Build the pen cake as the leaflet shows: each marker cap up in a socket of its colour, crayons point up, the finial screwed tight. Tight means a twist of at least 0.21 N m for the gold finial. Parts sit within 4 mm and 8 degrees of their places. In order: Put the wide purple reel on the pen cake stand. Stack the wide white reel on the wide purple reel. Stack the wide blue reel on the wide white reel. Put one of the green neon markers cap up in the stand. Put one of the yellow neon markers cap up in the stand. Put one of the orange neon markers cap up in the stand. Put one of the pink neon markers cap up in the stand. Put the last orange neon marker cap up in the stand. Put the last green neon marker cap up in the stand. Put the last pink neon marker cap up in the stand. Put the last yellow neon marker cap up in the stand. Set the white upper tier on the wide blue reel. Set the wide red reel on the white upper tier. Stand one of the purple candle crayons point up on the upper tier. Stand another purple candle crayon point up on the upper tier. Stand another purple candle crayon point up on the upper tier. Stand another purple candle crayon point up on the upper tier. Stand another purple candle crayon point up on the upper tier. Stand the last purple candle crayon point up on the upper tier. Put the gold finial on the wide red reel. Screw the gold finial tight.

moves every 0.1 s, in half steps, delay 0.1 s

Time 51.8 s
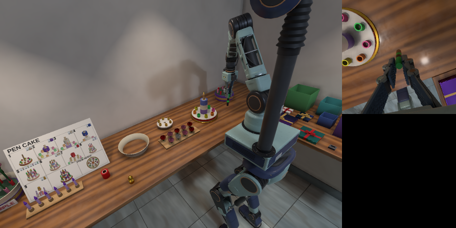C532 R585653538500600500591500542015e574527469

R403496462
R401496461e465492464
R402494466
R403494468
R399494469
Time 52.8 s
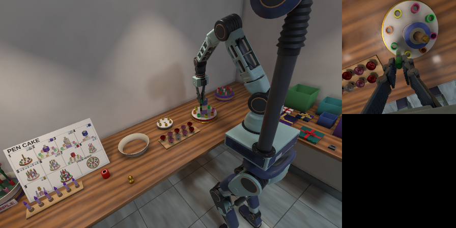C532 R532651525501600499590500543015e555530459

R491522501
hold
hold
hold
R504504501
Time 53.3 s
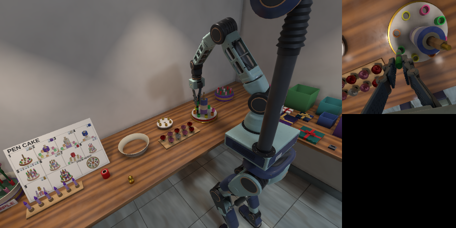C532 R530655525500600500590500543015e554531460

R508506500
R510506501501500498500
R508506500
R504510501
R502514501
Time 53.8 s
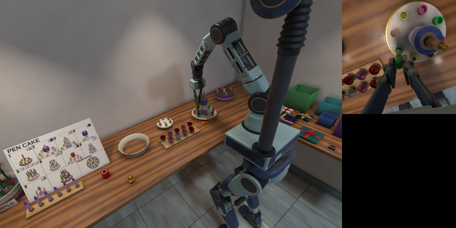C532 R532656525501600500590500543015e554531461

R500520500
R500524500
R500526500
R500526500
R500516500
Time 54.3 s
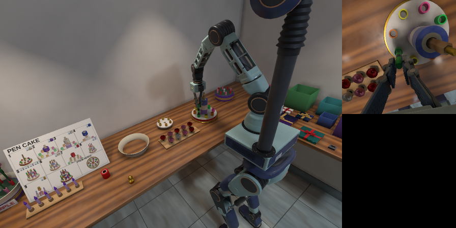C532 R532663525501600500590499543015e552534463

hold
hold
R498502499500500500515
R498502499500500500514
hold
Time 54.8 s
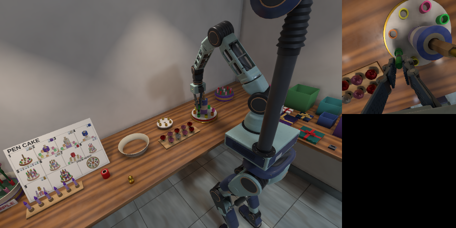C532 R532664525501600500590500543019e552534464

hold
hold
hold
hold
hold
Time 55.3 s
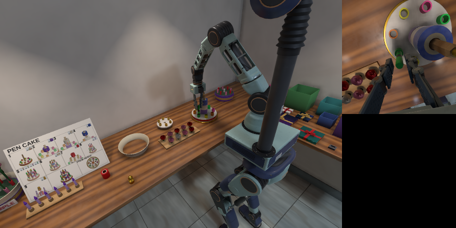C532 R532664525501600500590500543029e552534464

hold
hold
R500474500
R502446501
R516422496
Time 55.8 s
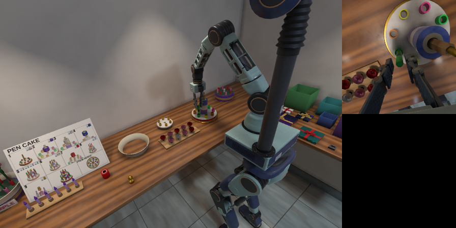C532 R532658525500600500590500543029e554532461

R533416493500500500505
R566444491e542466467
R593480491e539474483
R601502504
R608506516
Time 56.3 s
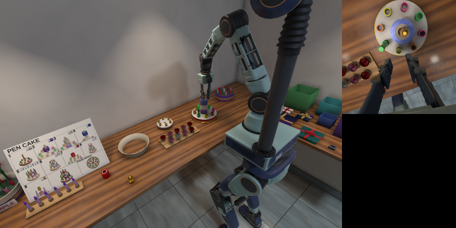C532 R551646524500600501590500543034e566523455

R606508524
R607508526
R603508527
R602506529
R603506532
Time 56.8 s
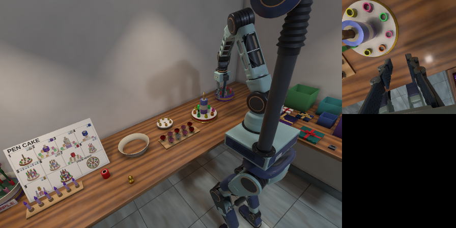C532 R580648532500600500590500543034e574524463

R601508531
R603508532
R601506533501502498500
R603506533
R603506533
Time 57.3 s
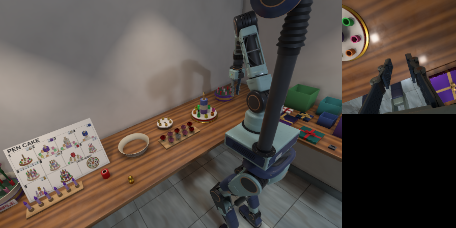C532 R608650541500600500591500542034e584529474

R603506533e535530544
R601506533
R601508533
R603508533
R604506536
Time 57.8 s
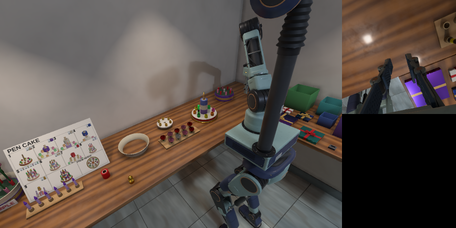C532 R636652551499600500591500542034e596538486

R602506535501500498500
R601506533
R599508532
R601508533
R595512531
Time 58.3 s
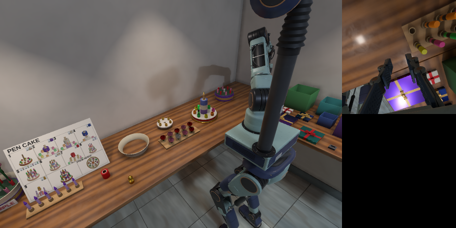C532 R664654560500600500591501542034e614553495

R570522523
R542528515
R516518509
R503506503
hold
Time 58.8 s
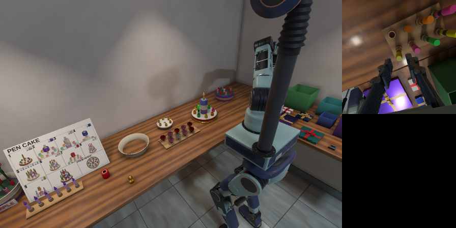C532 R675659564500600500591500542034e622562498

R500500500500500500500
hold
hold
R500520500
R499540502
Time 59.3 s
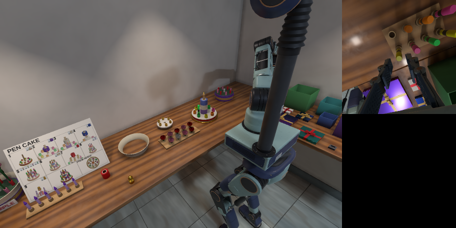C532 R675660564500600500591500542034e622563499

R499548502
R499536502
R500520500
R500506500
hold
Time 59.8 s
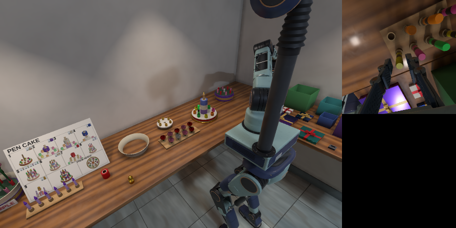C532 R675668564500600500591500542034e623566500

R500500500500500500472
hold
hold
hold
hold
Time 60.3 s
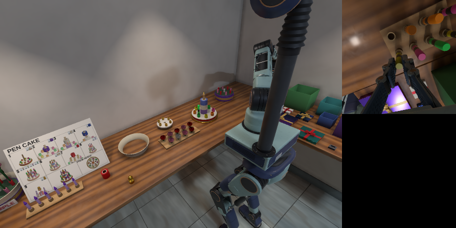C532 R675668564500600500591500542015e623567500

hold
hold
hold
R500478500e490492499
R496456499
R470446497
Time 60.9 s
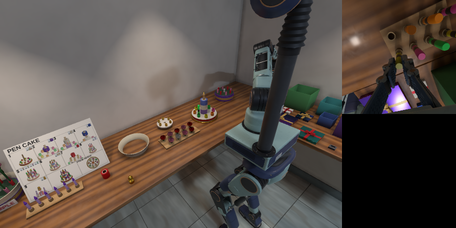C532 R675665564500600500591500542015e622564500

R443454495
R420470494
R404484492
R398494492
R398494492
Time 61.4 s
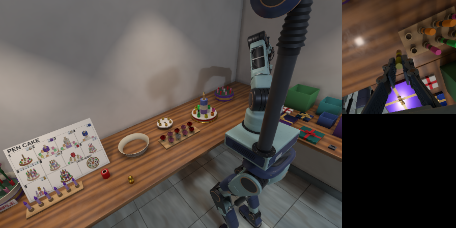C532 R655656563500600501591500542015e606551495

R398496492
R396494491
R395494493500500500500
R400494492
R398496492e445482481
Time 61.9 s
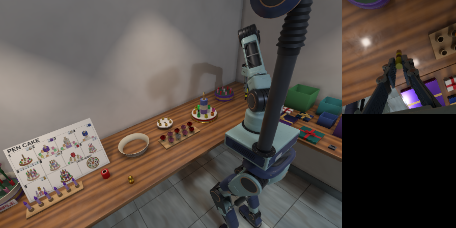C532 R627655560501600501591499542015e591542490

R397496494e445486481
R395496493e450488480
R398494492e454488480
R398494492e455490478
R397494494e456494480
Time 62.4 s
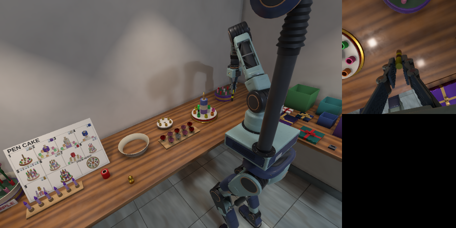C532 R599653558501600500591499542015e577538484

R397494494e458496481
R396494491e458496481
R396496491e460498481
R397496494501500502500e459502483
R397496494
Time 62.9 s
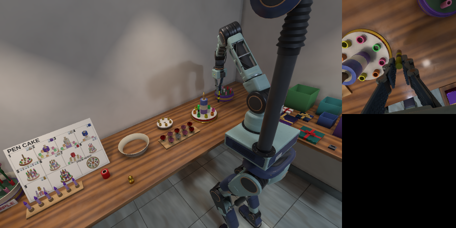C532 R570652555501600500591499542015e565538478

R400494492
R398494492
R395496493
R398500492
R406504492
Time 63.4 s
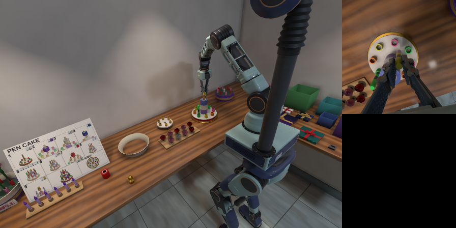C532 R542651553500600500591500542015e554541475

R439516496
R471528499
R491522501
hold
hold
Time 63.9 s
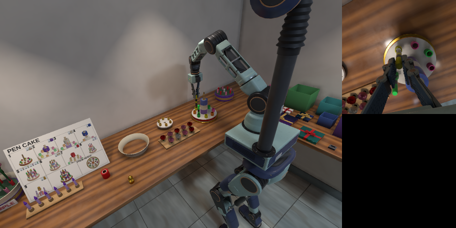C532 R530655552500600500591500542015e550545476

hold
R500506500
R500512500
R500516500
R500516500
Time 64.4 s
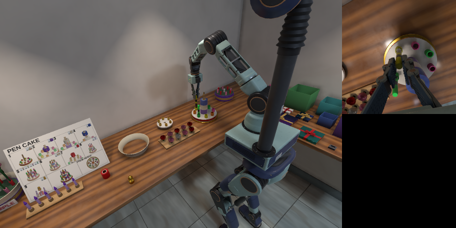C532 R530657552500600500591500542015e549545477

R500520500
R500524500
R500526500
R500522500
R500512500
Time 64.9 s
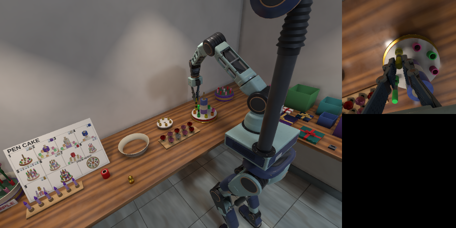C532 R530663552500600500591500542015e548548478

R501504498
hold
hold
R500502500500498500514
hold
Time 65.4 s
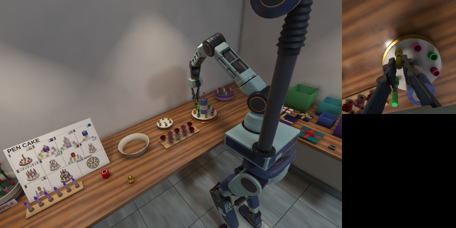C532 R530664552500600500591500542015e548548478

R500500500
hold
hold
hold
hold
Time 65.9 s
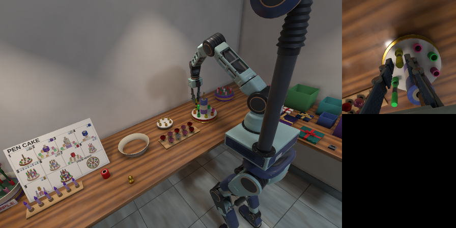C532 R530664552500600500590500543029e548548478

hold
hold
hold
hold
hold
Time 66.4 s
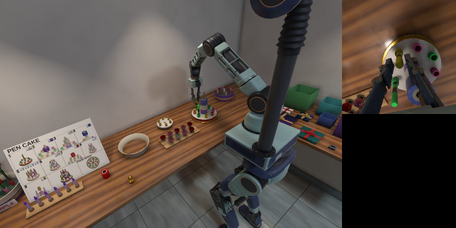C532 R530664552500600500590500543029e548548478

R500474500
R502446501500502500500
R516420503500504500500
R536414507501506498505e520466477
R563428513504510499500e527466479
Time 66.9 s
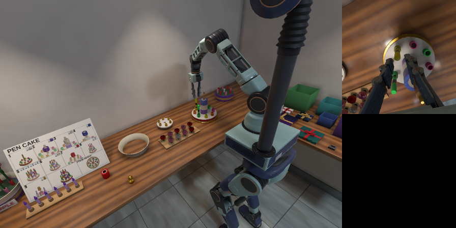C532 R534648553500600501592499540031e552541474

R587452516504514499500e535468488
R603478519504518499500e538476499
R606494522506518500500e536484505
R607504520506518500500e533490508
R605508519506518500500
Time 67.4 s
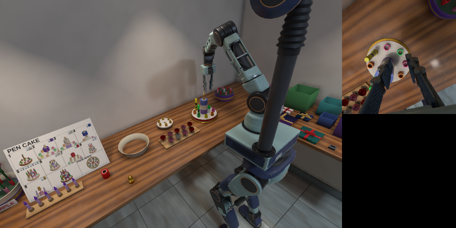C532 R561642558500600507597498525034e562535473

R605510519506518500500
R609512521506518500500
R607512520506518500500
R605512519507518498500
R605512519507518498500
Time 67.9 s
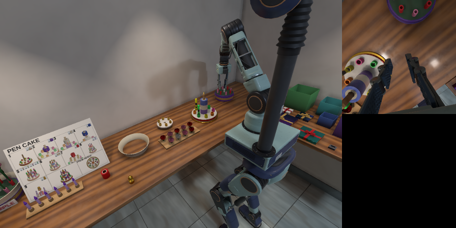C532 R590645564502599512600497508034e572535479

R605510519506518500500
R606510522508518500500
R604510521509518499500e534516525
R603512519507518498500e534520527
R603510519507518498500e540520527
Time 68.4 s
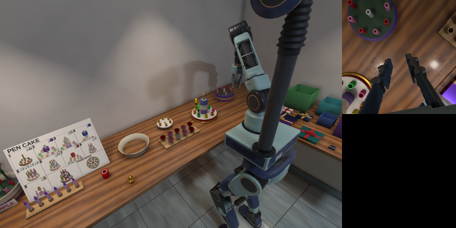C532 R619648570505598518600497491034e583539486

R609510521508518500500e546522529
R605510519508516500500e546524527
R607512520507518498500e551528526
R604512521507518498500e551532524
R607512520509518499500
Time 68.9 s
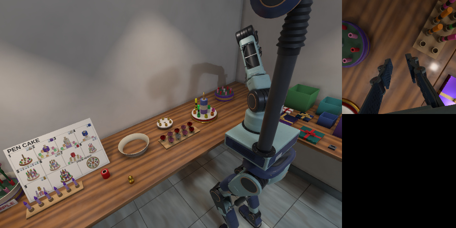C532 R648652576508597523596498474034e596547494

R607512520509518499500
R604512521509518499500
R597514519506518500500
R571522513504512499500
R543528509504506499500
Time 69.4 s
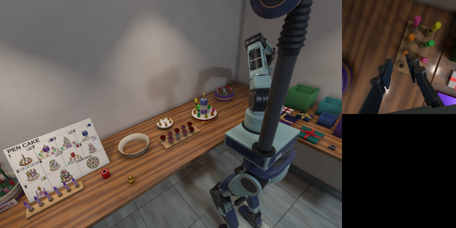C532 R675656581512596526591500459034e612559500

R517520505504504499500
hold
R498500499501500498500
hold
R500504500
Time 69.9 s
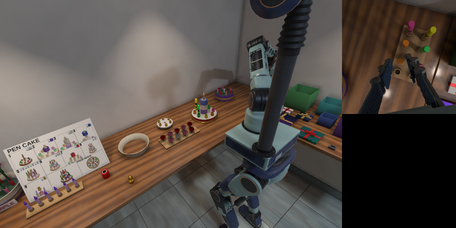C532 R677659581513595528591500457034e613561500

R500518500
R500538500
R502544501
R502540501501498498500
R502520501
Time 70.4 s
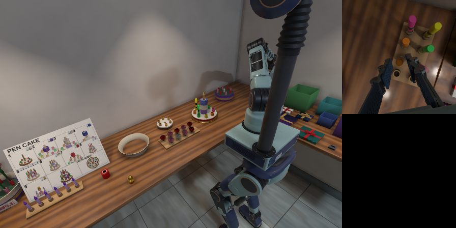C532 R677667582513595528591499458034e614565502

hold
hold
R500500500500500500472
hold
hold
hold
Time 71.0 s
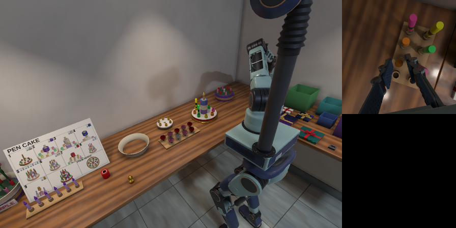C532 R677668582514595528591499458022e614565502

hold
hold
hold
hold
R500474500
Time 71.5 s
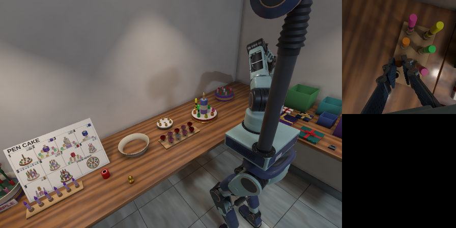C532 R677668582514595528591499458015e614565502

R494450498
R466440494500498500500
R435448488500494500500e450446480
R410460487500490500500e437444479
R398474484498488501500e437450474
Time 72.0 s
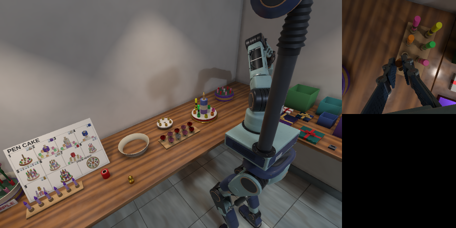C532 R667656580513595529592499461015e605552497

R395480482498488501500
R393480482499488502500
R393480482499488502500
R392482484498488499500
R394482484498488499500
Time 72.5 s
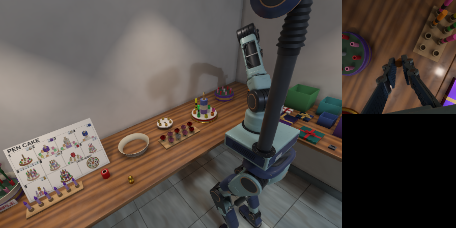C532 R638650575509595530596500472015e589540487

R392482484498488501500
R391482481499488502500
R393482482499488502500
R392480484499488502500
R394480484498488499500e452484465
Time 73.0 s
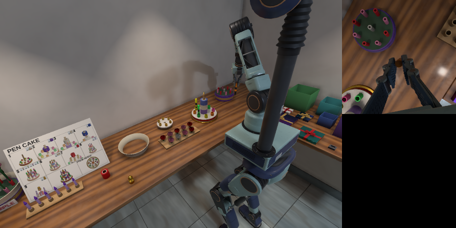C532 R609645570506595531599500483015e577532476

R395482482498488499500e453486463
R393482482499488502500e459486462
R395482481499490502500e465488462
R393480480500488500500
R392480477500488500500
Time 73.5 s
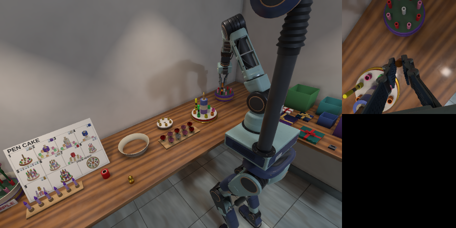C532 R579639564502595531600499494015e566529466

R392480476499488502500
R395480474499488502500
R396480472500488500500
R395480468500486500500
R398480465500486500500
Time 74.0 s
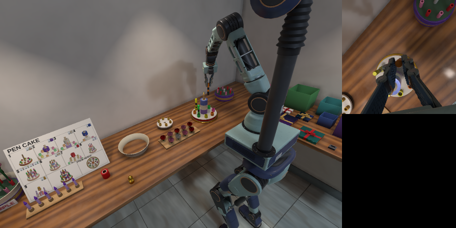C532 R550634557499595531600499505015e558527456

R408480453499488502500
R416488439499488502500
R432520433500490500500e484494462
R453558442498492499500e477506480
R472586462498494501500e472516504
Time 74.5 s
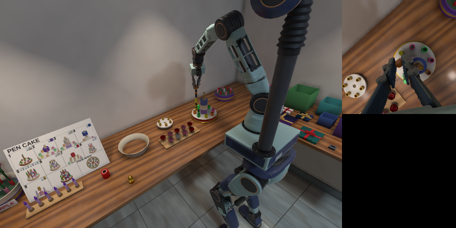C532 R528634542496595531599499516015e554525446

R487594481499496502500e470524524
R496580493
R499556498
R501526498
hold
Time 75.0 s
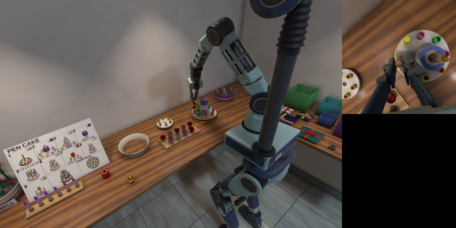C532 R525655537495595531598499518015e548531452

hold
hold
R501500502
R501502502
R503506503501500498500
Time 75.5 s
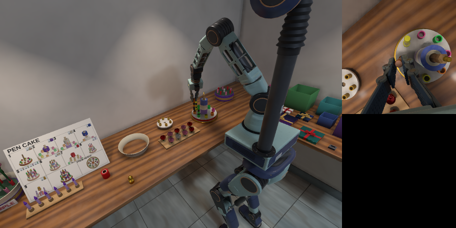C532 R526655538495595531598500518015e548531452

R503510503
R502514501501500498500
R502520501
R500524500
R500526500
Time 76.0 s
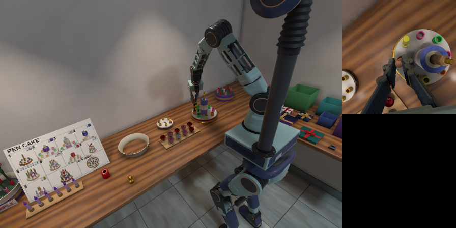C532 R526659538496595531598498518015e546533454

R500528500
R500524500
hold
hold
R501502498500500500514
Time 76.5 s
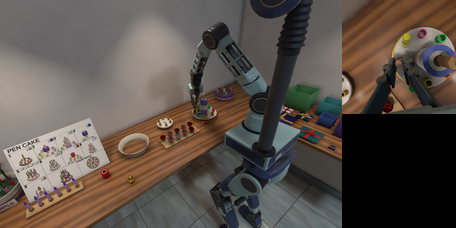C532 R526664538496595531598498518015e545535456

hold
hold
hold
hold
hold
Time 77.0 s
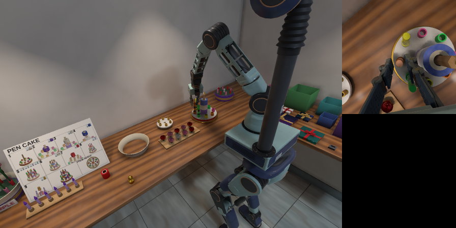C532 R526664538496595531598498518029e545535456

hold
hold
R500474500
R500444500
R503418505
